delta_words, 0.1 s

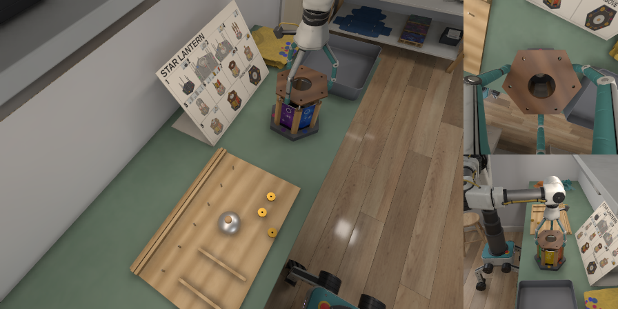R 167 541 568, 0 100 0, 63 0 77, 142, tips 0 -76 199, 68 40 200, -67 39 200. Base. Camera 706, -7 85 52, 100 8 0

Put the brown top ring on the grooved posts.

R down 5 away 1 tipaway 0 close 15t500516502i478487502m520488502 B500500500
